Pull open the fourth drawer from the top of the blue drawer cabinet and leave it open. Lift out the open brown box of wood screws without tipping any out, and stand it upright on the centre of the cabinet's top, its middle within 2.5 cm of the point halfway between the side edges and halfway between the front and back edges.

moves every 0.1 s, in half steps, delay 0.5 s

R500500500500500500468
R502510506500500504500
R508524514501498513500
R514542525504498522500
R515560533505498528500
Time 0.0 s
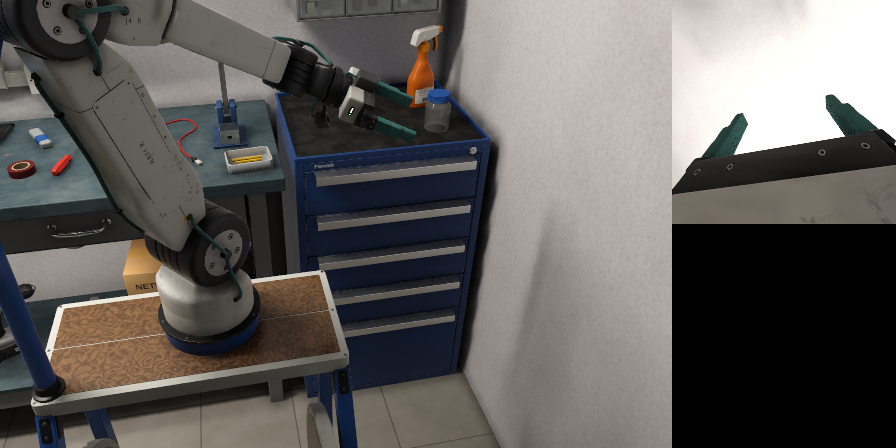C534 R532612496592540500506488599110

R517574538504496533500
R517586543507494536500
R515594544507492536500
R512600542509492533500
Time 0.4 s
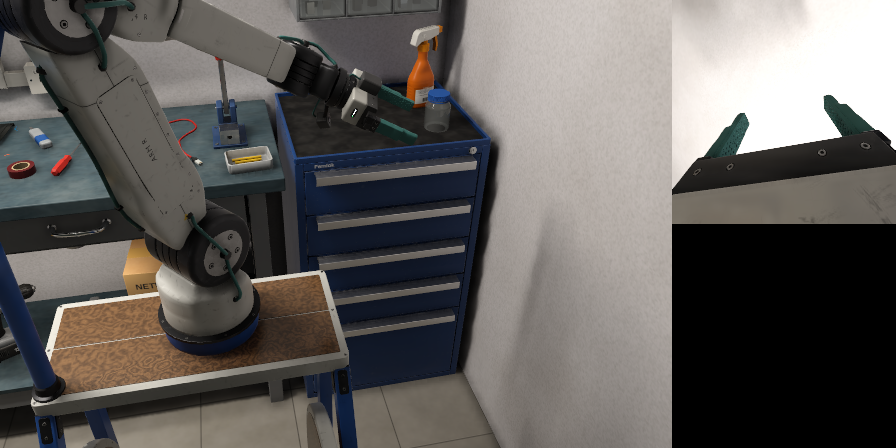C534 R534617500587549501506487599078

R510604541508492531500
R510604541509492529500
R509602539508492527500
R506602538507494523500
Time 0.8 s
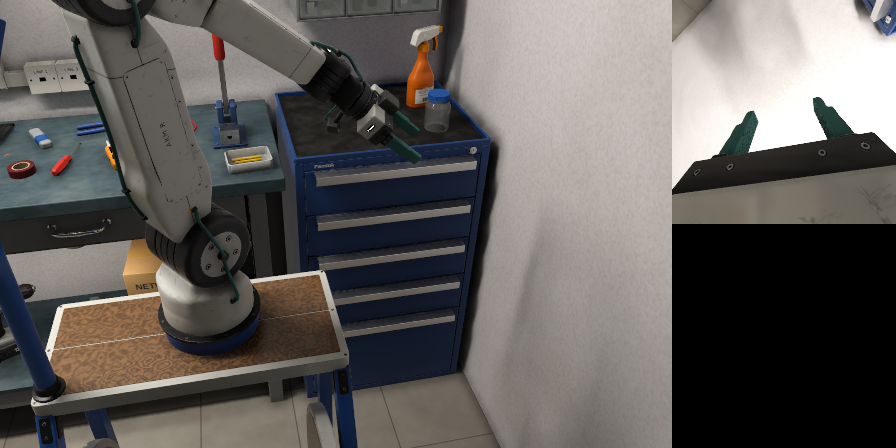C534 R537633508574567506506484599078

R506602538508494521500
R506602536510492520500
R506602536509492518500
R506602536509492518500
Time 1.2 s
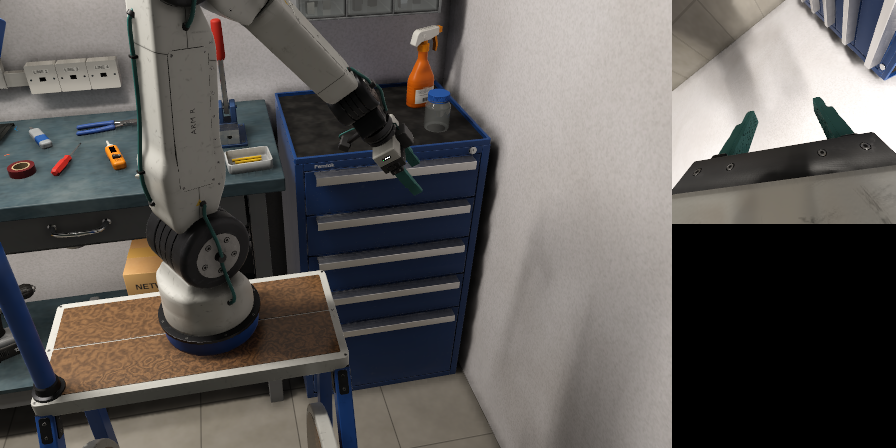C534 R540657517556582515505479598078

R503602535511492517500
R504600537512494515500
R504602537512494515500
R503602535511492513500
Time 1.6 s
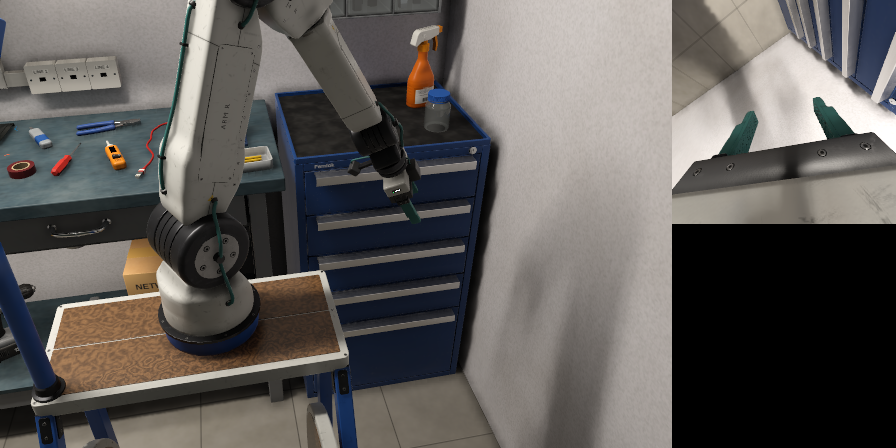C534 R541680526541588522503474596078

R502600533513492512500
R503600535514494509500
R500600534516494509500
R498600535520494507500
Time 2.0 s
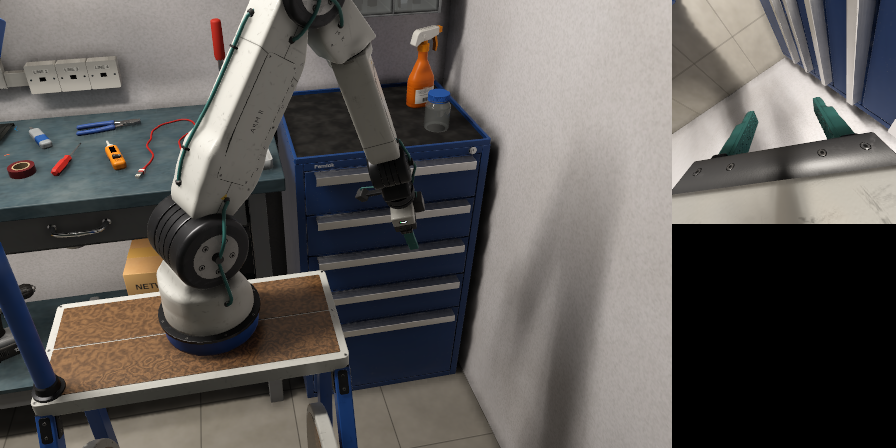C534 R542706535527591533502466594078

R498600535522494507500
R498598535524492506500
R498598533526492507500
R498598533530492506500
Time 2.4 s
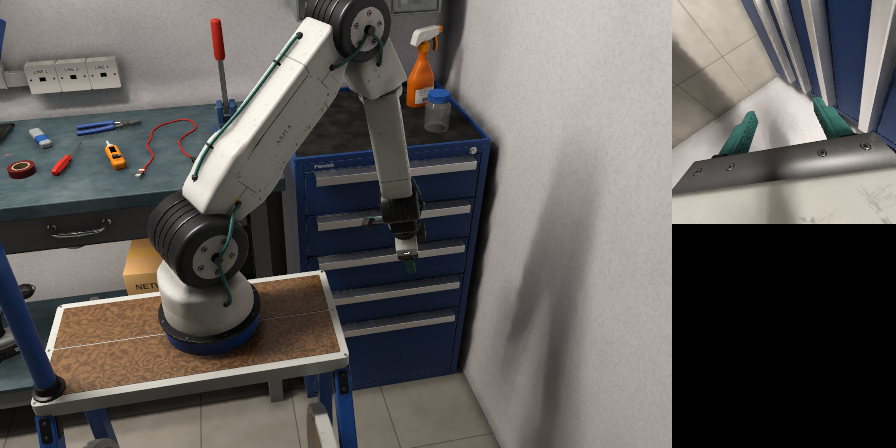C534 R543726542519589542500457590078

R498592535534492506500
R496584534534490506500
R497574531534490506500
R497564531536490505500
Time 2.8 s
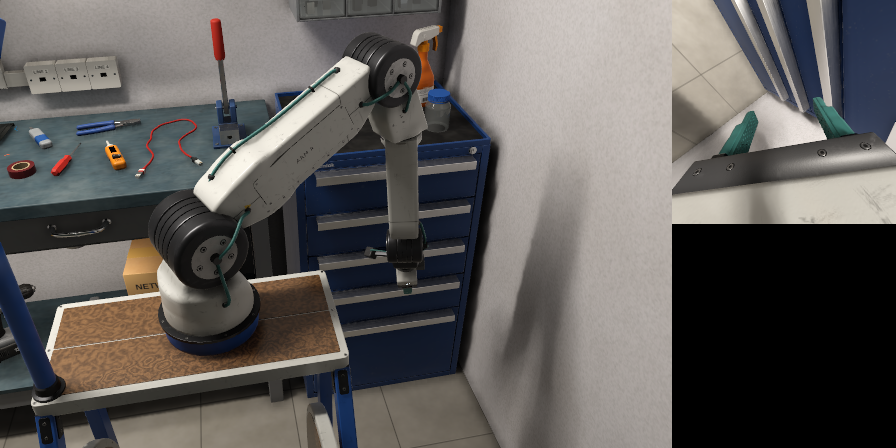C534 R543751551510580560498440580078

R496552527536490505500
R495544526536490505500
R495536526536490505500
R494530524536490505500
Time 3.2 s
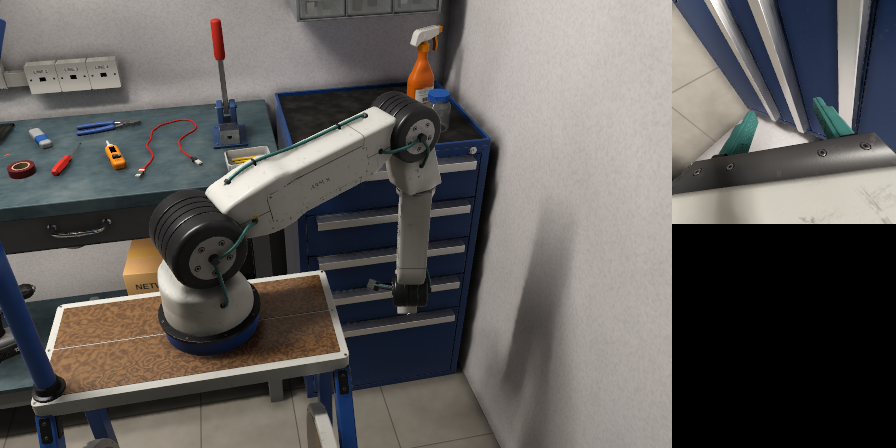C534 R542771558502562579496422562078

R495524521536490505500
R496518519534490506500
R494514524533490507500
R491508531532492505500
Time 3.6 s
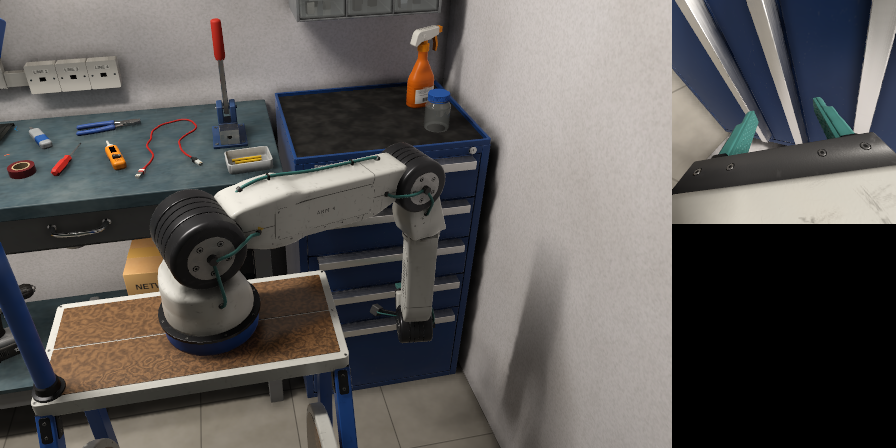C534 R541781564494541591496409541078

R488504541523494504500
R488500552511496502500
R491498549
R492500535
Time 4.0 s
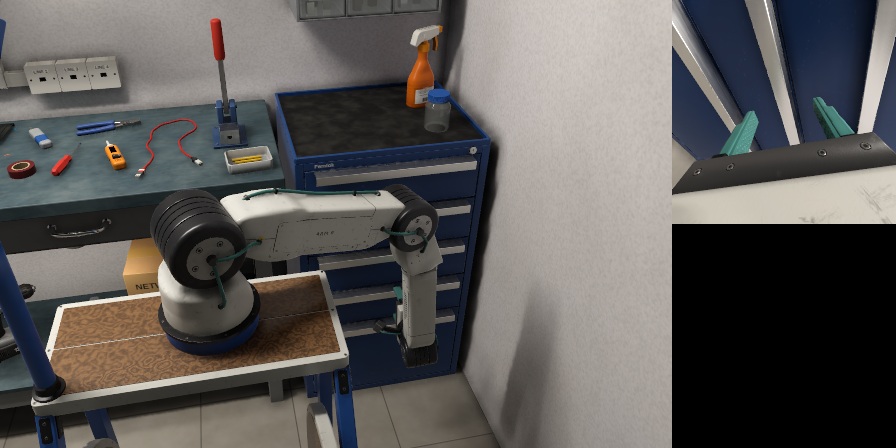C534 R540786569485515598498401514078

R495500521
hold
hold
R503500501500500500460
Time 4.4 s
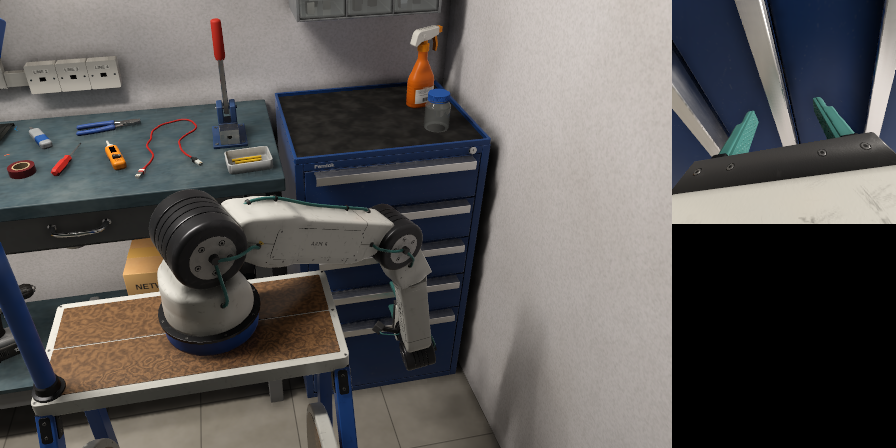C534 R537787579480500598500400500078

R499508509500500500460
R497518514500500500460
R498516511
R500508504500502500460
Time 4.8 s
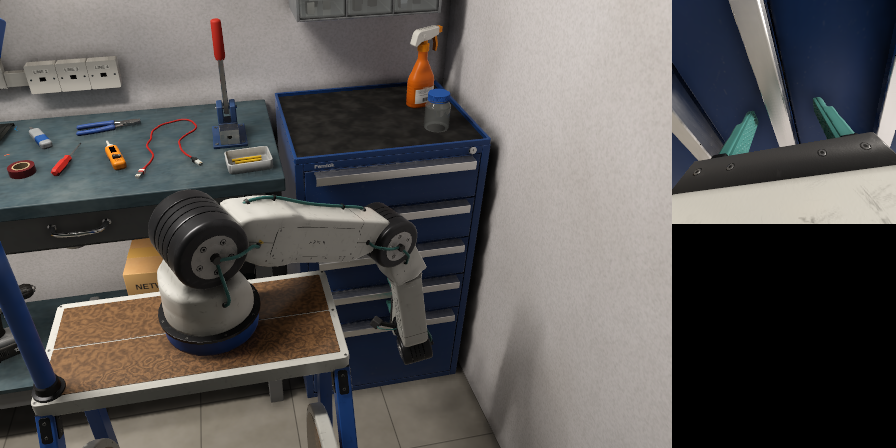C534 R536787582481500598500400500078

R499502503500502500475
hold
hold
hold
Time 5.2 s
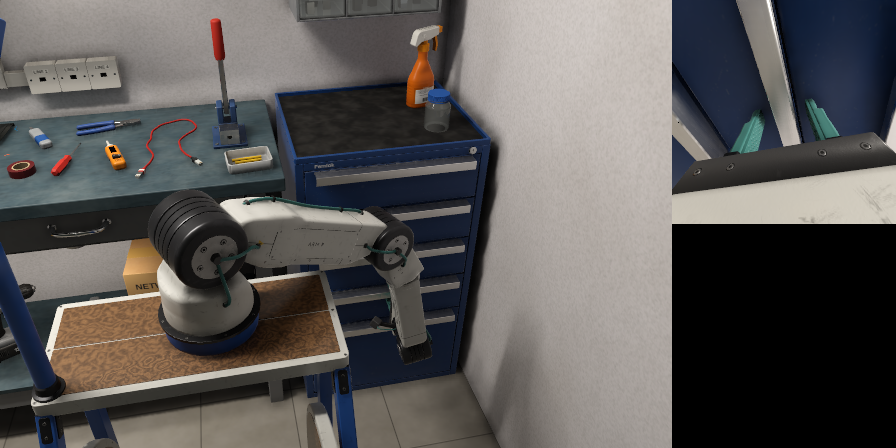C534 R536789584480500598500400500042

hold
R501512497
R503512490
R505512479
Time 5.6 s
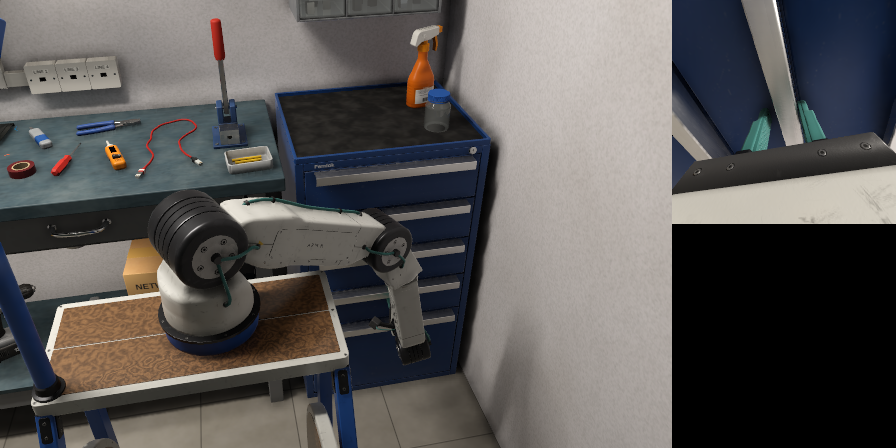C534 R536788585481499598500400499023

R508512460
R511512440
R516512419
R518512409
R520512402
R520512398
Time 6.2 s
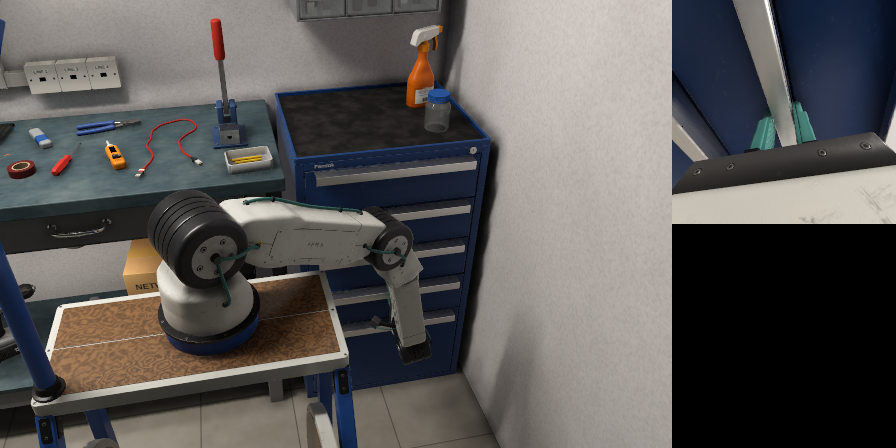C534 R536788584481499598500400499024

R522512395
R522512395
R522512395
R522512395
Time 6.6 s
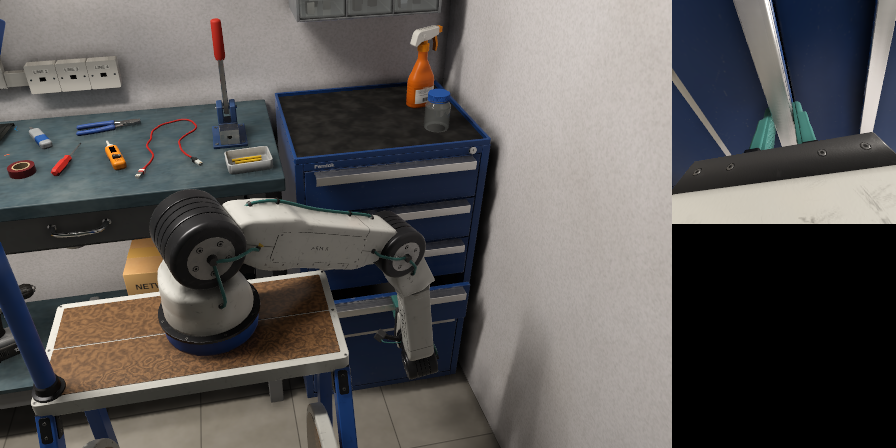C534 R539788569481499598500400499024

R522512395
R522512397
R521512400
R521512404
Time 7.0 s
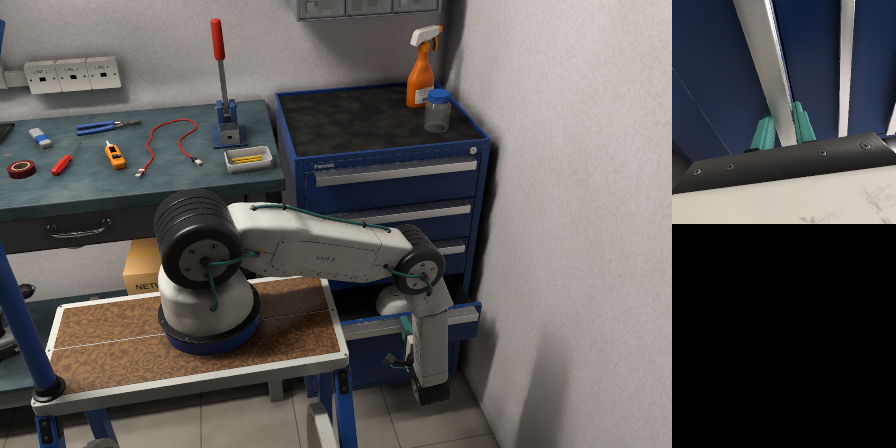C534 R544788544480499598500400499024

R518512414
R516512425
R513512439
R511512451
